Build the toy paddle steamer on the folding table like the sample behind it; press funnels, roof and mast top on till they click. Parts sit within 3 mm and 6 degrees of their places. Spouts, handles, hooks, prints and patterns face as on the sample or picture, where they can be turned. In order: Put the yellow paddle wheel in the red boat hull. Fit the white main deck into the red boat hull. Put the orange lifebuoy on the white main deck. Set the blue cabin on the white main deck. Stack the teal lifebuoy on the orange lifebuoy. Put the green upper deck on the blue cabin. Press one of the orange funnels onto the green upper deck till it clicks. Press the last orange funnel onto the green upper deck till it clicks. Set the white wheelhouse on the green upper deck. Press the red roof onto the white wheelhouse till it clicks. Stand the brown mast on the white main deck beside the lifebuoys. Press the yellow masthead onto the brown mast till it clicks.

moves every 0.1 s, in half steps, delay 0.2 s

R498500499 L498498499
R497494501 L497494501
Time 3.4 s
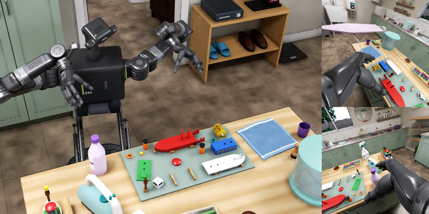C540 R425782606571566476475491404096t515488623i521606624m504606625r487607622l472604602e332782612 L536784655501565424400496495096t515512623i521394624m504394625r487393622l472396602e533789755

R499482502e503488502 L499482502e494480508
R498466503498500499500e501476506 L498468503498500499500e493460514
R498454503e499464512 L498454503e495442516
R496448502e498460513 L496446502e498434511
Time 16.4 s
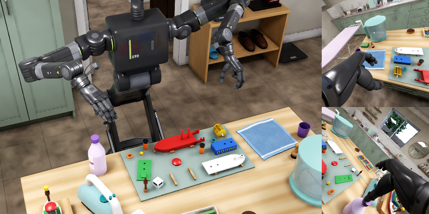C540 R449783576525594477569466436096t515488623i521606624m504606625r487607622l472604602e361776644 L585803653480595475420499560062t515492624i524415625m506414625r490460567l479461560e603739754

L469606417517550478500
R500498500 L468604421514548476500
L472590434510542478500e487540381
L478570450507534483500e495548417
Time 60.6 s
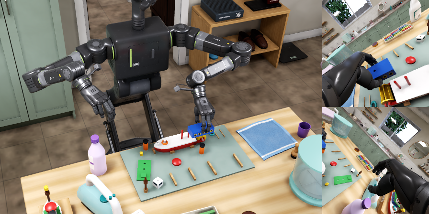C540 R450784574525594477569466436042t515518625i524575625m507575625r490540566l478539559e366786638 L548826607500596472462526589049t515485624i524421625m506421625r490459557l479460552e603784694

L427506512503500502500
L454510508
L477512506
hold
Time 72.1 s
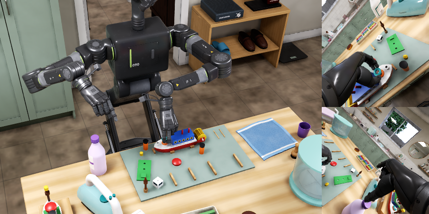C540 R451784574525594478569466436069t515490623i515604624m506544575r490540566l478539559e366786638 L510838602499600500481500598024t515472624i523433625m506433624r490457556l478458551e576781664

R576560490510464514500t500505496i500494498 L501512503
R579562493507464514500t501503498i500496498 L501506503
R579562493506464516500t500504501i500494498m500500499r500500499 Lt500496499i500502499m500502499
R580562495506464516500t501500499i500499497m501500500r500500501 Lt500499500i500501500m500501500
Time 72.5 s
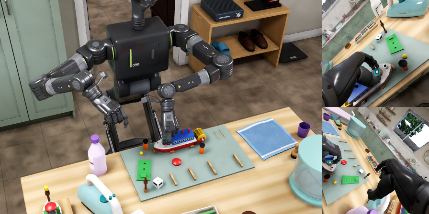C540 R461792573522597486581474447045t515506621i515588623m506544574r490540566l478539559e376790628 L510841602495600498481501598024t515472624i523433625m506433624r490457556l478458551e577784666

R580562495506464516500t502499498i500500497m501500500 L501496503t500501500i500499500m500499500
R581564494503464517500t499498498m500500501r500500501 Lt500502500i500498500m500498500
R574564494502466516500t499499499m499500500 Lt500502500i500497500m500497500
R562566493500468514500 L501496503t500503500i500497500m500497500
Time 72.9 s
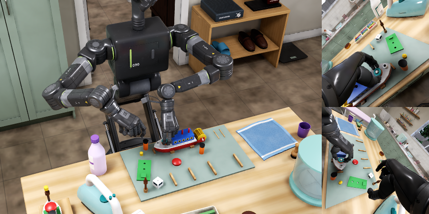C540 R479808571511599497595488472041t516508619i515585620m507544574r490540566l478539559e393794619 L510842602495600498481501598026t515473624i524433625m506433625r490457556l478458551e577785666

R536568493499476512500 L504484505t500506500i500494500m500495500r500502504l501502502
R506574492500486507500e519520500 L507464507t500506500m500495500r500501503l500501502
R483572489 L526446512496502499500r500502507l500501504
R475560491 L552434520494504498500m500498501l500501503
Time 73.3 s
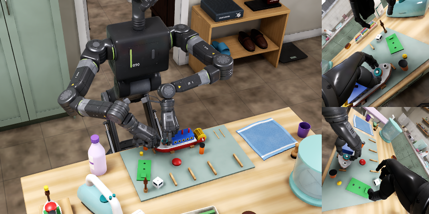C540 R491822569501600500600499494042t515507618i515586619m506544574r490540566l478539559e409797614 L510841602495600498481501598033t515477624i524429625m506429625r490457556l478458551e577784666

R482538495 L583434531492508497500t500501501r500500504l501502504e571464564
R493516500 L608440540489510498500r500500502l501502503e586472588
L622450545488510497500t500501500i500499500r500500502l501501504e590484607
L625454547488510497500l500500502e584490620
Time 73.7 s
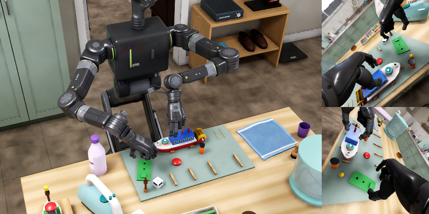C540 R487835567500600500600500496043t515507618i515586619m506544574r490540566l478539559e407802616 L520828605497600495484505599041t515481624i524425625m507425625r490459563l478460556e587777673

L628452546488510497500r500500502e573492630
R499498502 L625454547488510497500l500500501e564502638
L625454547487510498500e547506636
L625456547487510498500e533506635
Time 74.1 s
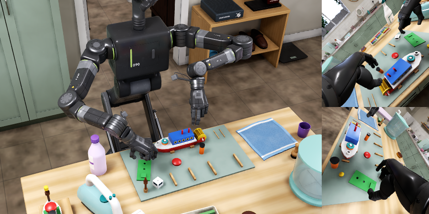C540 R487836567500600500600500496043t515507618i515586619m506544574r490540566l478539559e407802616 L546819614498599486491514599042t515482624i524425625m507425626r490459565l479461559e605775698

L625456547487512498500e521506631
L626456545488512497500
L624454544489510498500
L622456545488510499500r500501500
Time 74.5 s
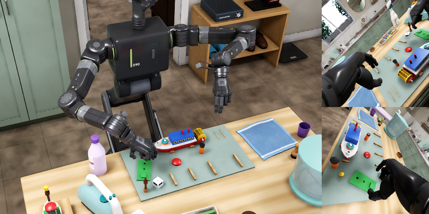C540 R487836567500600500600500496043t515507618i515586619m506544574r490540566l478539559e407802616 L572810623498597477499523597042t515482624i524425625m507425626r490459566l479461560e612776726

L611460540488510499500
L591468534489508498500
R497498501 L558476521
L524488511497502498500
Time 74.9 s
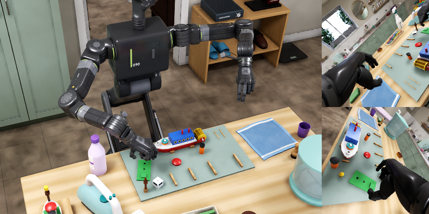C540 R487836567500600500600500496043t515507618i515586619m506544574r490540566l478539559e407802616 L597801631496595469506532595042t515482624i524425625m507425626r490460566l479461560e612779745

hold
hold
hold
hold
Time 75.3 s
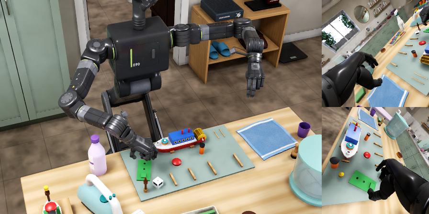C540 R488836567500600500600500496043t515507618i515586619m506544574r490540566l478539559e407802616 L605798634496594466508535593042t515482624i524425625m507425626r490460566l479461560e611779749

hold
R497498501
R496498499 L494496501
hold
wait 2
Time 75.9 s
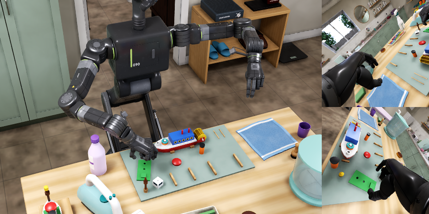C540 R487836567500600500600500496043t515507618i515586619m506544574r490540566l478539559e407802616 L605798634497594466508535593042t515482624i524425625m507425626r490460566l479461560e611779749

R497514501
R497532501
R497548501500498500500 L497498501
R499556502
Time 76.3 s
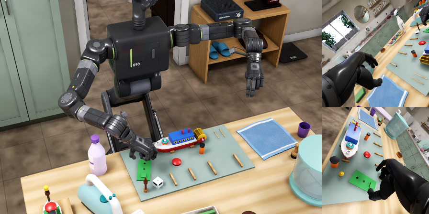C540 R487837567500600500600500496043t515507618i515586619m506544574r490540566l478539559e407803616 L605798634497594466509535593042t515482624i524424625m507425626r490460566l479461560e611779749

R497558501
R496554502
R497540501
R497528501
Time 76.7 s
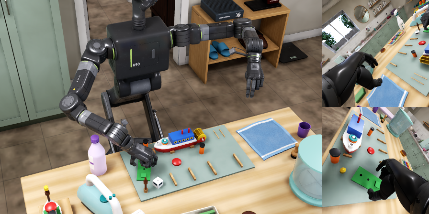C540 R487848567500600500600500497043t515507618i515586619m506544574r490540566l478539559e408808617 L605798634497594466508534593042t515482624i524425625m507425626r490460566l479461560e611779748

R497514501
R497508501t500502497i500497496
R499508502t500505492i500495492
R499510502t500506492
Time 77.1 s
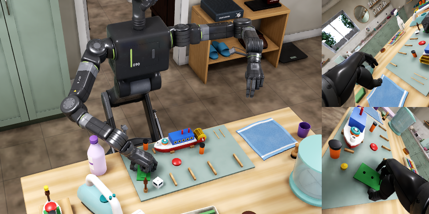C540 R487854567500600500600500497043t515507618i515586619m506544574r490540566l478539559e408811618 L605798634497594466508535593042t515482624i524424625m507425626r490460566l479461560e611779748

Rt500505493i500496493
Rt500503499i500499500
Rt500504502i500496501m501500498r500500498l501501499
Rm501500497r500500497l501501498
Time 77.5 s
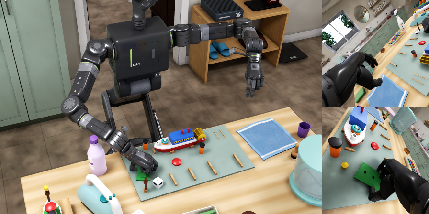C540 R487856567500600500600500497035t515512611i515581612m506544574r490540566l478539559e408811618 L605798634496594466508534593042t515482624i524425625m507425626r490460566l479461560e611779748

Rt500504499i501495498
Rm500500497r500500497l500500498
Rr500501498
hold
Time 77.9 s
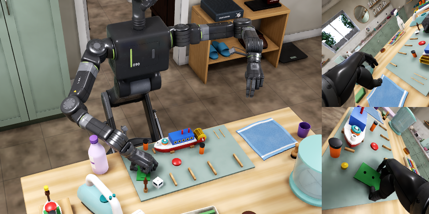C540 R487856567500600500600500497033t515514611i515579611m507544572r490540564l479540557e408811618 L605798634497594466509535593042t515482624i524424625m507425626r490460566l479461560e611779748

Rt500505500i500495499m500500499r500501499l500500499
R496498502t500506500m500500499r500500499
R496494502
R497490501t501507499i501493498m500500498r500500498l500501498
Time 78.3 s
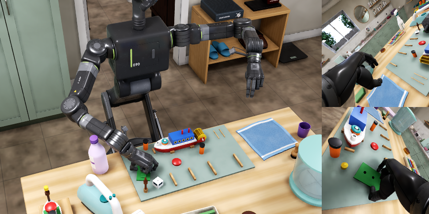C540 R487856567500600500600500497032t515514610i516579610m506544570r490541562l479540556e408811618 L605798634496594466508535593042t515482624i524425625m507425626r490460566l479461560e611779748

R497484501
R499478502t501508499i501491498m500500498r500501498
R499476502t500509498m500501498r500501498l501500499
R499460502e497478493
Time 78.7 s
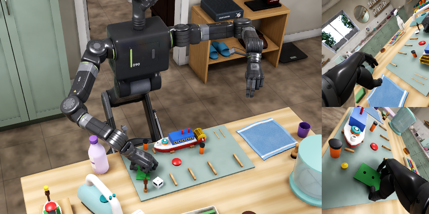C540 R487854567500600500600500497032t516514610i515579610m507544568r490541560l478540554e408811618 L605798634496594466509534593042t515482624i524424625m507425626r490460566l479461560e611779748

R497438501t500511498i501490498m500501498r500501498l500501499e495468489
R497426501t500512498i501489497m500500498l500501499
R497430501i502488497m500500498l500501499
R499448502
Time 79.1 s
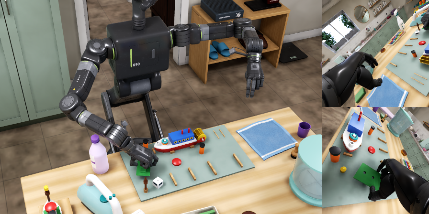C540 R487848567500600500600500497033t516514610i515579610m506545566r490542558l479540553e407807617 L605798634497594466508535593042t515482624i524425625m507425626r490460566l479461560e611779748

R499474502m500500499r499501499l500500499
hold
hold
hold
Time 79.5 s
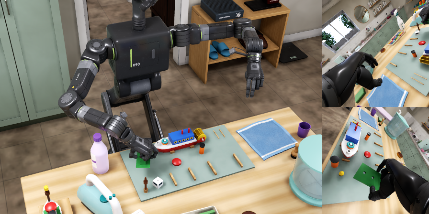C540 R487836567500600500600500497033t515514611i516579611m507545564r490543557l478542552e407802616 L605798634496594466509535593042t515482624i524425625m507425626r490460566l479461560e611779748

R512494515500512500500
R525492531500524500500
R536488543502532501500
R543486548503538499500
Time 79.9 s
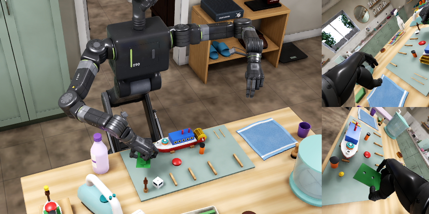C540 R488836568500600500600500494033t515514611i516579611m507545563r490543557l478542551e407803616 L605798634497594466509534593042t515482624i524425625m507425626r490460566l479461560e611779748

R546486550503540499500
R546486550503540499500
R546486550501540498500
R548486551501540498500
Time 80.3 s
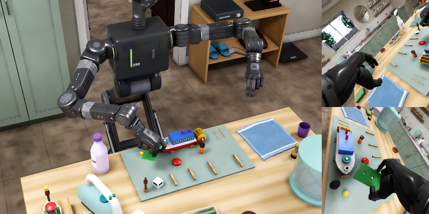C540 R497834577500600502595501469033t515514611i516579611m507545563r490543557l478542551e406803616 L605798634497594466508535593042t515482624i524425625m507425626r490460566l479461560e611779748

R547486553503542499500e537492491
R545486551504542498500
R545484551504542498500
R546486550503540499500
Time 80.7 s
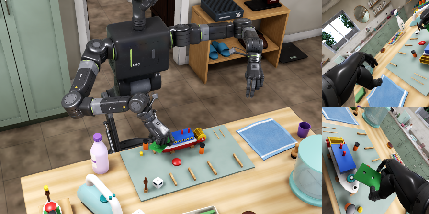C540 R507831587501600503582501443033t515514611i516579611m507545563r490543557l478542551e412802614 L605798634496594466508535593042t515482624i524425625m507425626r490460566l479461560e611779748

R546488550501540498500
R545494551501540498500
R545498551501540498500t501513497r500500499
R545502549501538498500
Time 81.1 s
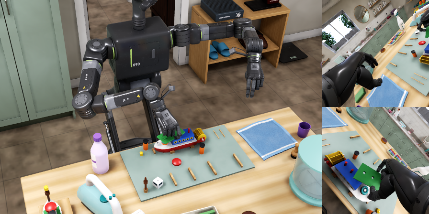C540 R517829597503600504563501422033t515514611i516579611m507545563r490543557l478542551e424802613 L605798634497594466508534593042t515482624i524425625m507425626r490460566l479461560e611779748

R535510538501530498500
R521518526501522498500
R508514513e519502503
hold
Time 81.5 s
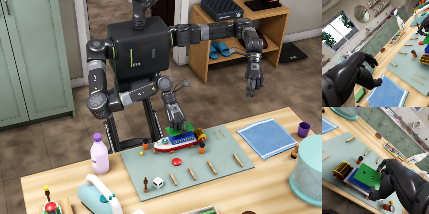C540 R527830607505600503540501409032t516514611i516579611m507545563r490543556l478541551e438803614 L605798634496594466508535593042t515482624i524425625m507425626r490460566l479461560e611779748

hold
hold
hold
R498500503501500498500
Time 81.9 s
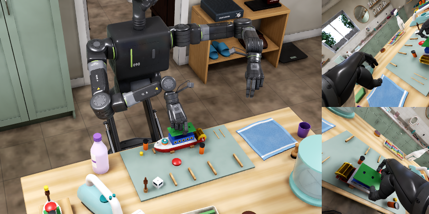C540 R528832608506600504536501407032t516514611i516579611m507545563r490543556l478541551e441804615 L604798634497594466509534593042t515482624i524424625m507425626r490460566l479461560e611779748

R498502503
R496508502
R496510502
R497512501
R497510501
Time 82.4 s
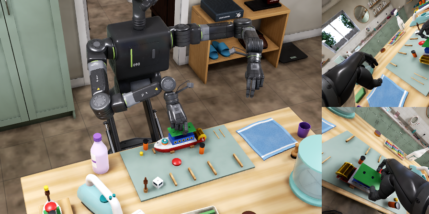C540 R528833609506600504536502407032t516514611i516579611m507545563r490543556l478541551e440804615 L605798634496594466508535593042t515482624i524425625m507425626r490460566l479461560e611779748

R497506501
hold
hold
R497502501 Lt500498501i500502501m500503500
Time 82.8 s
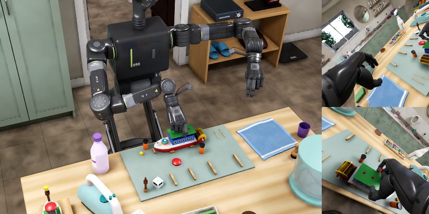C540 R528835609506600504536502407032t516514611i516579611m507545563r490543556l478541551e440806615 L605798634496594466508535593042t515482624i524425625m507425626r490460566l479461560e611779748

R497508501 Lt500498500i500501500m500502499
R497512501 Lt501493499i500503500m500504499r500499498l500499498
R499512502 Lt500499500i500501500m500501500r500499500l500499500
R498512503 Lt500496500i500503500m500502500r500500499l501500500
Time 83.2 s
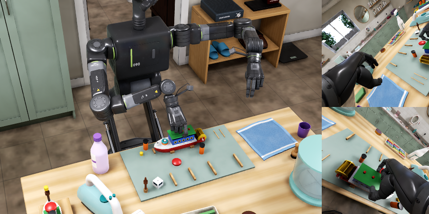C540 R528837609506600504536502407032t516514611i516579611m507545563r490543556l478541551e440806615 L605798634496594466508535593039t515480624i524426625m506427625r490460566l479461560e611779748

R496510502 Lt500501500i500501500m500500501r500500501
Lt500497500i500502500m500502500
Rt501510498i501491498 Lt500501500i500501500m500499500
Rt500503500i500497500 Li501500500
